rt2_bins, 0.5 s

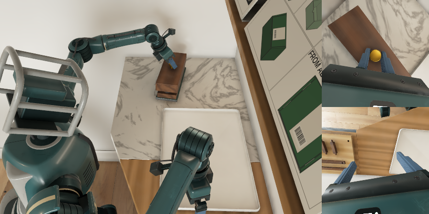R 370 -300 247, 0 0 -100, 0 100 0, 110. L 575 505 110, 48 10 -87, 23 -97 1, 29. Base. Camera 162 -763 986, 21 73 -65, 96 -27 0

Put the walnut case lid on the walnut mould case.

0 128 128 128 128 128 128 0 127 126 120 134 125 126 254 128 128 128
